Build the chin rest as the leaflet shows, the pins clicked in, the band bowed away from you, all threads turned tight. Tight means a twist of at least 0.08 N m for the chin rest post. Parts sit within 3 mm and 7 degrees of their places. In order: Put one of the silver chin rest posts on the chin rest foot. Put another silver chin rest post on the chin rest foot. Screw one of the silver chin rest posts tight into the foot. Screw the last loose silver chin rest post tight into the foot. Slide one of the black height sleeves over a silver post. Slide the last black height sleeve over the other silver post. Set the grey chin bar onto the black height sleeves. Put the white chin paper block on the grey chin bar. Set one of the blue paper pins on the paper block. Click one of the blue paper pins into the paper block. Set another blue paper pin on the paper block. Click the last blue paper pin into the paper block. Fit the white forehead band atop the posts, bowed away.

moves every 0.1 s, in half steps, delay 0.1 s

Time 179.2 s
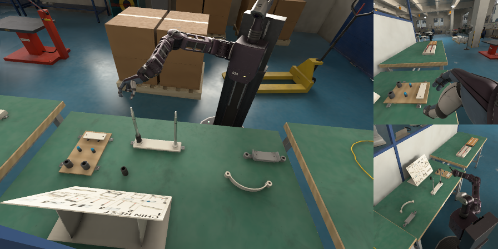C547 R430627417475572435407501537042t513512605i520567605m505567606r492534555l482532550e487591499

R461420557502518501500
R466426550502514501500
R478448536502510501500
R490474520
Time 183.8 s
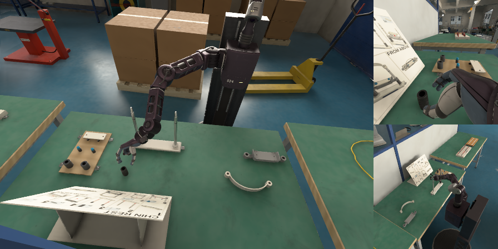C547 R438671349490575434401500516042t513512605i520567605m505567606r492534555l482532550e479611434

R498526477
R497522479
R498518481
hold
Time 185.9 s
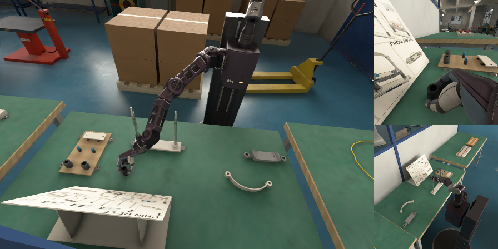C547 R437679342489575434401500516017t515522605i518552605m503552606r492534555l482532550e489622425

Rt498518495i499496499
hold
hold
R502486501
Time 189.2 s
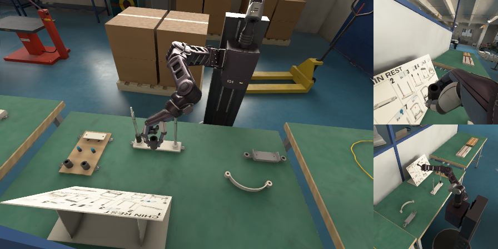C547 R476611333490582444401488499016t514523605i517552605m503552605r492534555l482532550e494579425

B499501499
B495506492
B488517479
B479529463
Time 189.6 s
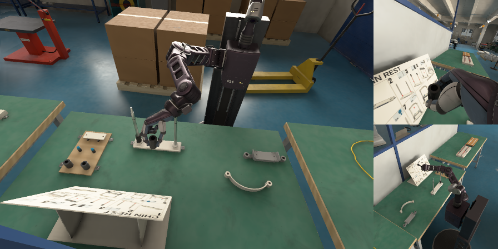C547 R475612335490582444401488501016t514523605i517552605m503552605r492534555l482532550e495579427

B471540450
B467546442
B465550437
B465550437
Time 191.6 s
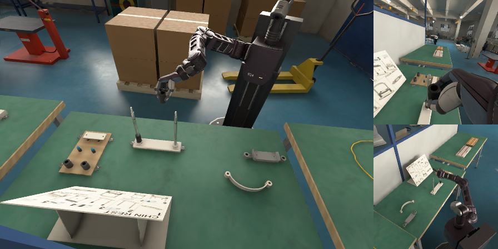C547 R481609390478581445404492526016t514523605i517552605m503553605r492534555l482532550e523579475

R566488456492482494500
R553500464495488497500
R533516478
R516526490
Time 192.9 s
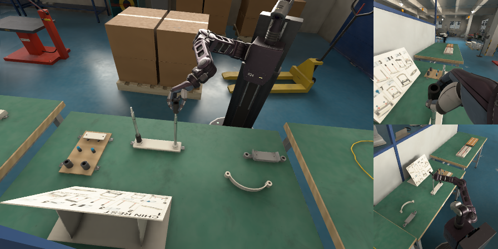C547 R493615380487578439401496516016t514523605i517552605m503553605r492534555l482532550e525581471

R504572502
R502588501
R502600501
R504610502
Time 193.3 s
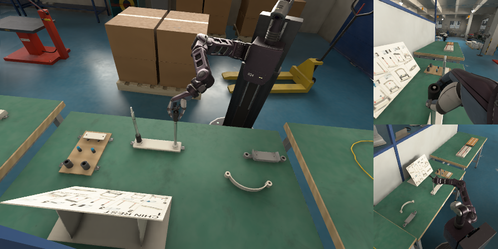C547 R493628381487578439401496516016t514524605i517552605m503553605r492534555l482532550e523587471

R504610502e500550482
R504610500
R503608499
R504602502
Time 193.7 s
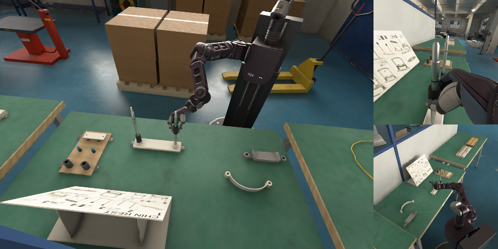C547 R493650381487578439401496516016t514524605i517552605m503553605r492534555l482532550e522597468

R502590501
R502568501
R502546501500500500500
R504522502
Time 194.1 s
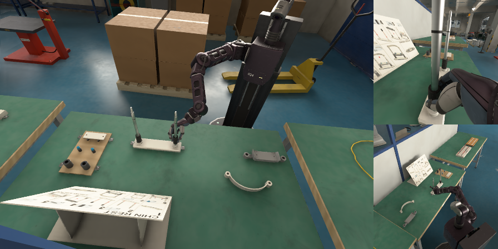C547 R493669380487578439401496516016t514524605i517552605m503553605r492534555l482532550e524608465

hold
hold
Rt498502500i501500500m500499500
Rt499501500i501500500
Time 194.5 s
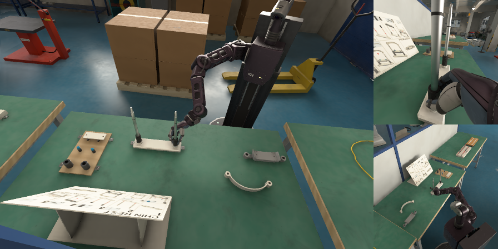C547 R493672381487578439401496516016t514524605i517552605m503553605r492534555l482532550e524610464

Rt500499500i500501500m500501500
Rt500498500i499502500m500502500
Rt500495500i499505500m500504500
Rt499488499i500513500m501513499
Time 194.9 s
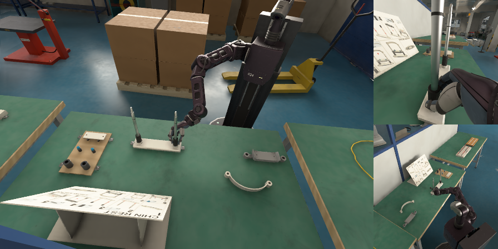C547 R493672381487578439401496516020t514522605i517554606m503555606r492534555l482532550e524610464

Rt499491499i502511500m501511499
Rm502507500
Rm501502500
R503492504t500494500i501507500m501506500
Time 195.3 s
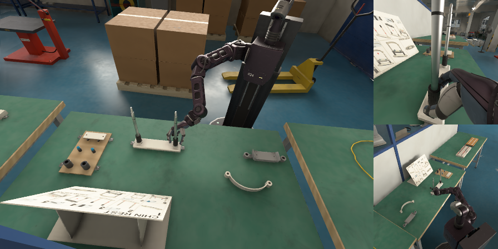C547 R493672381487578439401496516041t513512604i519566606m504566605r492534555l482532550e524610464

R506476519t500486501i501514500m501514500
R511458532
R521448544498496499500t500492500
R538452545498490499500
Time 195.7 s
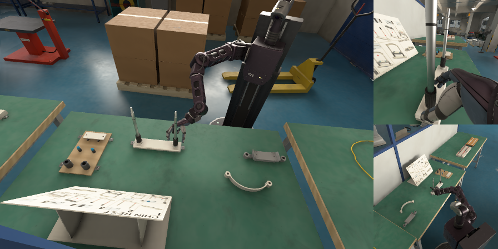C547 R494668384487578439401496516065t513500605i520578606m505578606r492534555l482532550e522606468

R567464546497480496500
R593476543495470496500
R610484540494464495500e479476548
R613486533495462496500
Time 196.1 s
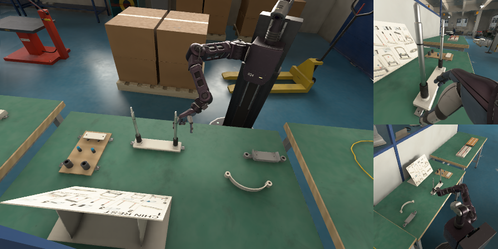C547 R505660392496577437400498504069t513498605i520580606m506581606r492534555l482532550e516600478

R616488521497458496500
R617490511499454497500
R617494497502452496500
R615494483503450499500
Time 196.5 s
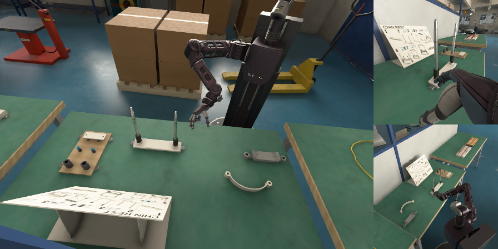C547 R528658397515576436403500477069t513498605i520580606m506581606r492534555l482532550e514597483

R613496469504448502500e522486460
R611500459505448503500e526492451
R607504450508448506500e533500442
R604506442507448508500e541504435
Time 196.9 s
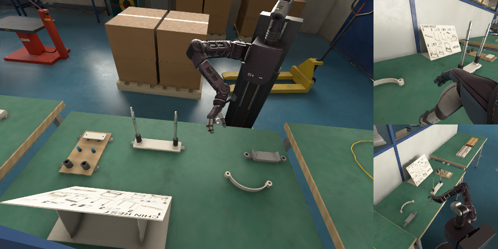C547 R550658392534577447416500446069t513498605i520580606m506581606r492534555l482532550e518595476

R602508436508448511500
R600508436507450512500
R604510437508452515500
R607512441507452517500
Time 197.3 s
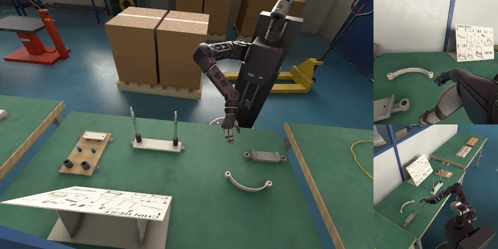C547 R570660381544583465439499421069t513498605i520580606m506581606r492534555l482532550e527594462

R606512447506454519500e582500433
R607512454506454519500e578518440
R603512468506460519500e568526453
R595510478506464516500e561528461
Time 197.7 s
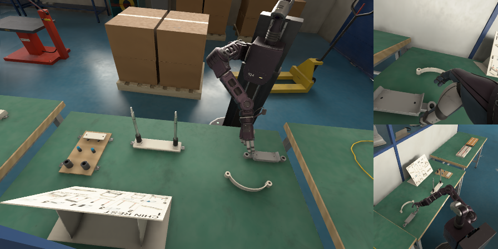C547 R591662371542589484467499406069t513498605i520580606m506581606r492534555l482532550e544594448

R589510486504468515500e553536468
R576510490503472512500e545534475
R546506496503484508500e527524486
hold
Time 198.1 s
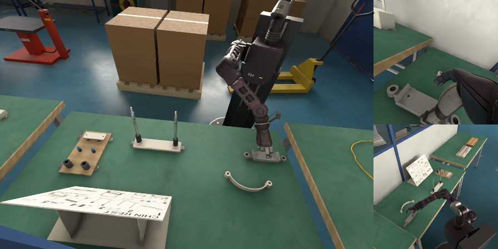C547 R608665368535593496489500401069t513498605i520580606m506581606r492534555l482532550e555600442

R502500501
hold
hold
R502514501
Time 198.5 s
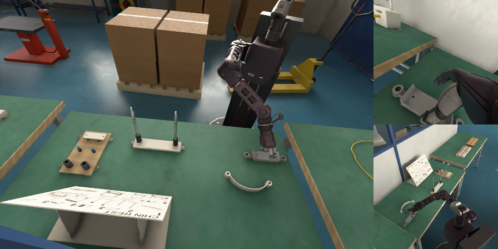C547 R610665367534594497491500400069t513498605i520580606m506581606r492534555l482532550e556601441

R501536503499498502500e496540500
R501552503
R500552500e496566503
R500546500e498562504
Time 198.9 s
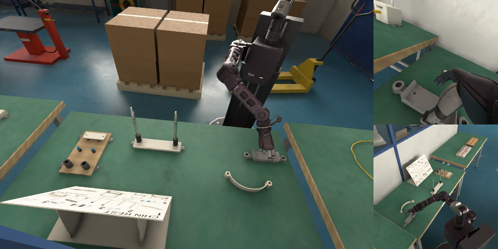C547 R610671367534594498492500400069t513498605i520580606m506581606r492534555l482532550e556607441

R499538502e497558505
R500522500e496536507
R502510501e497518505
Re499504502
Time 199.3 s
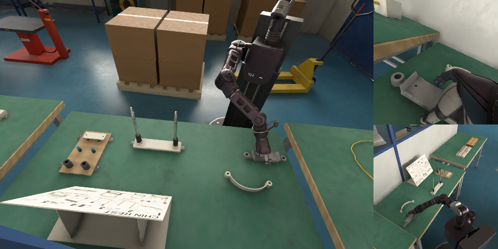C547 R610679367534594498492500400069t513498605i520580606m506581606r492534555l482532550e555617442

hold
hold
Rt501508500i498494500m498491500
Rt502518500i498488501m498488500
Ri498488501m498489500
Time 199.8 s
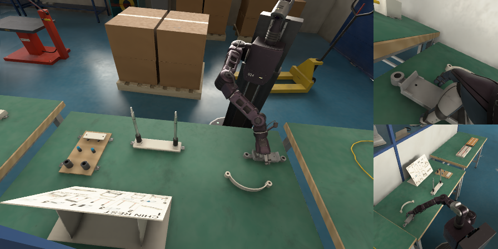C547 R610679367534594497492500400066t513500605i520579606m505579606r492534555l482532550e555618442

Ri499488500m499490500
Rt501509499i499491499m500490499
Rt502513498i500489499m500489498
Ri500488498m500488497
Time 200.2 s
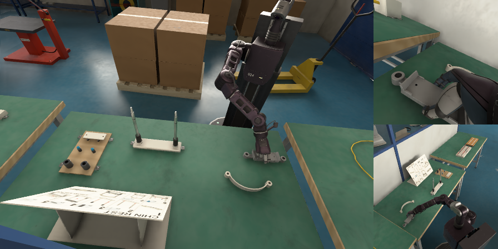C547 R610679367534594497492500400046t515510605i518568606m503568606r492534555l482532550e555618442

Ri500488499m500488497
Ri500488499
Ri500488498m501489497
hold
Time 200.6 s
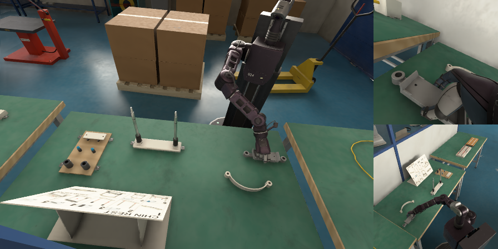C547 R610679367534594497492500400045t516507605i518565606m503564605r492534555l482532550e555618442

hold
R502486501
R502472501
R502458501
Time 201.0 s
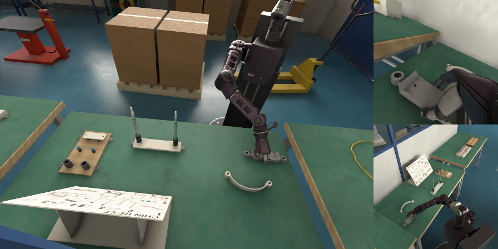C547 R610679367534594497492500400045t516506605i518564606m503563605r492534555l482532550e555618442

R501450503
R499444502
R499446502
R502464501
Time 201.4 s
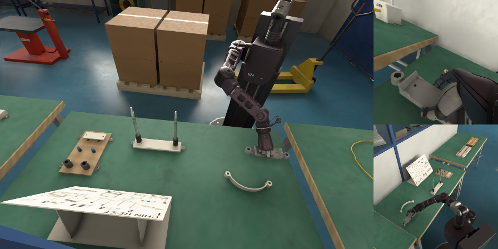C547 R610670367534594497492500400045t516506605i518564606m503563605r492534555l482532550e554612442

R502484501
R502496501
hold
hold
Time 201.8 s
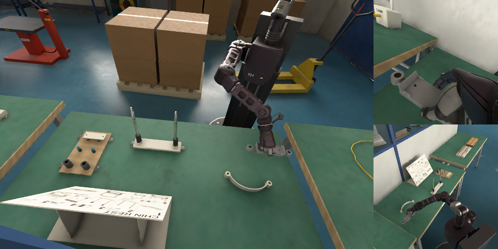C547 R610665367534594497492500400045t516506605i518564606m503563605r492534555l482532550e553609442

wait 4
R480462510500504500500
R458424517500508500500
R442396523500510500500
R444396524500510500500
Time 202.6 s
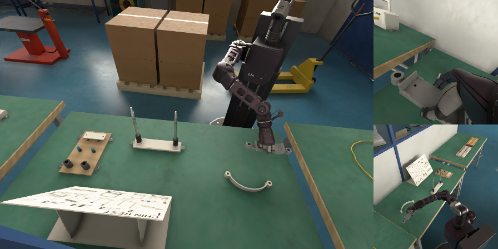C547 R606659369534594496490500401045t516506605i518564606m503563605r492534555l482532550e549605444

R447398523500508500500
R447396523500508500500
R447396523500508500500
R445398522502510501500
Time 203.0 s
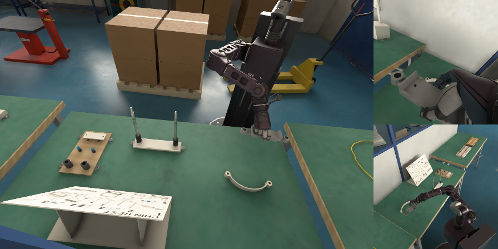C547 R595639373533594494484500401045t516506605i518563606m503563605r492534555l482532550e540593451

R447398521502510501500
R447398521502508501500
R447398521500508500500
R447400521500508500500e486452538
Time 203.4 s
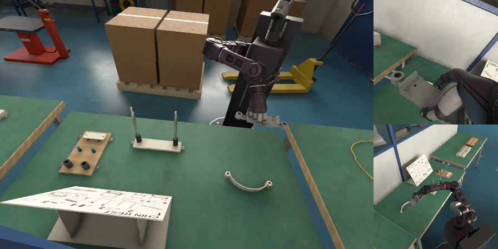C547 R584619377533594493477500403045t516506605i518563606m503563605r492534555l482532550e535583458

R453410519500508500500
R460420518500508500500
R476450513
R493478505
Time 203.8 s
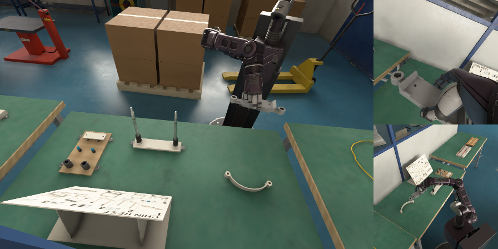C547 R574602381533594491472500404045t516506605i518563606m503563605r492534555l482532550e532575465

hold
hold
hold
hold
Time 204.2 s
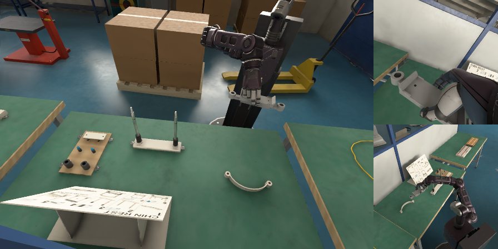C547 R572599381533594490471500404045t516506605i518563606m503563605r492534555l482532550e532574466

hold
hold
R504498500
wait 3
B501498501
B502493503
B504486505
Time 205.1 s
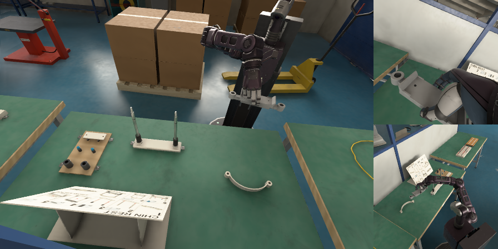C547 R573599381533594490471500404045t516506605i518563606m503563605r492534555l482532550e532574466

B506478508
B508470512
B510463515
B513457517
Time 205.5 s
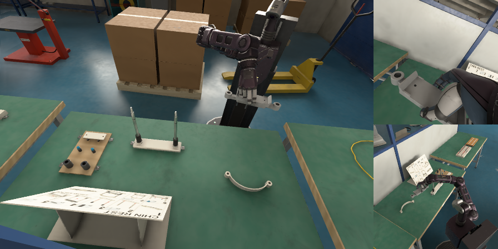C547 R567599382533594491474500404045t516506605i518563606m503563605r492534555l482532550e525574465

B515451519
B516446521
R502500501 B517440523
B518437525
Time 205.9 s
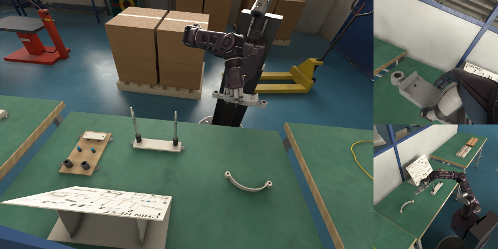C547 R554599383533594493479500402045t516506605i518563606m503563605r492534555l482532550e507574464

B520434526
B520433527
B521431527
B521431527
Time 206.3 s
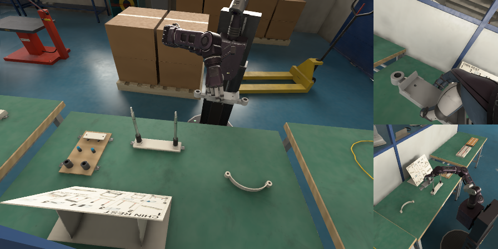C547 R535599384534594495486500401045t516506605i518563606m503563605r492534555l482532550e483574461

B521431527
B520432527
B520433527
B519437525
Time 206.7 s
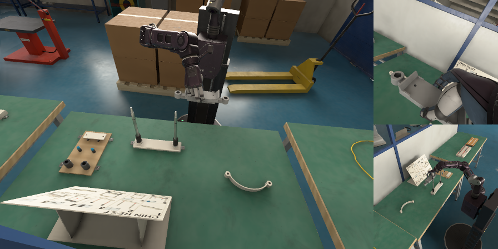C547 R516599383534594498494500400045t516506605i518563606m503563605r492534555l482532550e457574456

B518441524
B516445522
B514450520
B513456517
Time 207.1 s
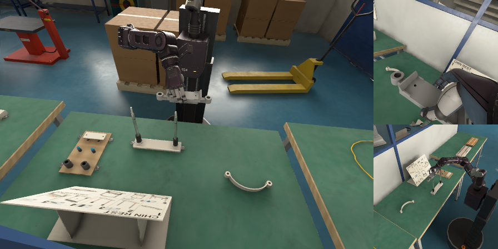C547 R499599381534594501501500400045t516506605i518563606m503563605r492534555l482532550e436574450

B511463514
B509470512
B506476510
B504484506
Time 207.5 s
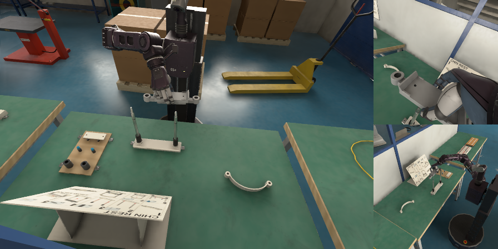C547 R488599379534594502506500400045t516506605i518563606m503563605r492534555l482532550e422574445

B502491503
hold
hold
hold
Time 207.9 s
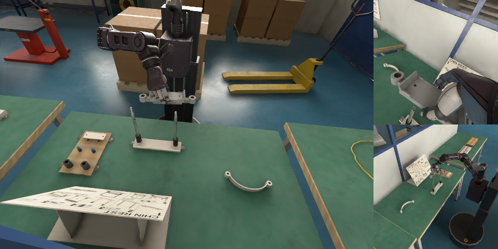C547 R485599379534594503507500400045t516506605i518563606m503563605r492534555l482532550e418574444

hold
R494500504
R465512507500506500500
R434526512500512500500
